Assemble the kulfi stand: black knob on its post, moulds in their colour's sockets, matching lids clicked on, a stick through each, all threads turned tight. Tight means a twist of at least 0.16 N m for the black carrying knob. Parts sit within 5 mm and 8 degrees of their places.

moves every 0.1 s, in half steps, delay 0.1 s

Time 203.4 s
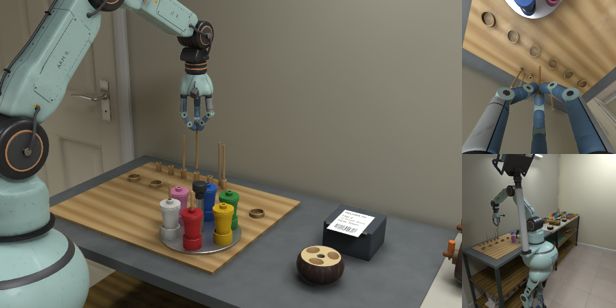C520 R479612614500600501413499550003t500490647i508505646m492505646e429513550

R529470396499504498500
R528468399498504501500
R528470399498504501500
R528470399497504499500
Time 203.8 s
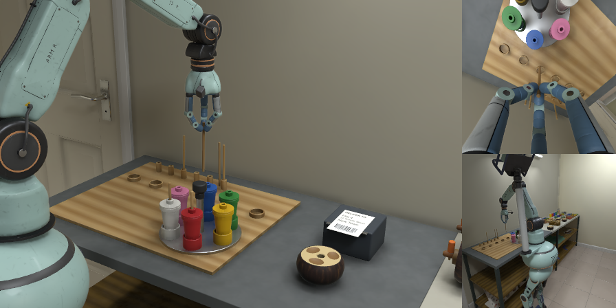C520 R485605591500600501415499552003t500490647i508505646m492505646e426505537

R527470397497504499500
R528472399497504499500
R529476396498504501500
R527484397498504501500
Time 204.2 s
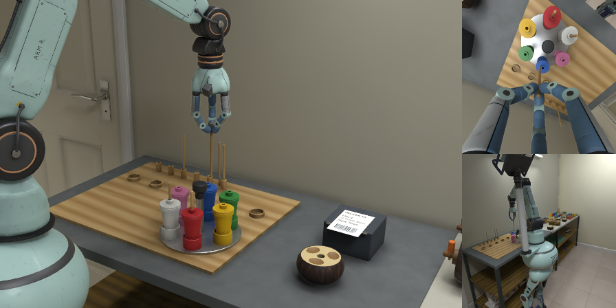C520 R490600571500600501416500555003t500490647i508505646m492505646e423501528

R527498397499504498500
R527512405499504498500
R520528435
R510538467497502499500
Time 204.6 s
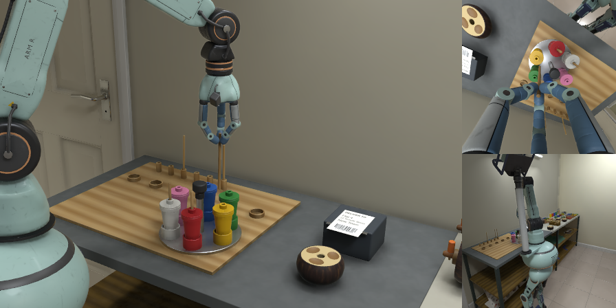C520 R495600550500600501418499557003t500490647i508505646m492505646e422498521

R503528491
R501510497
hold
hold
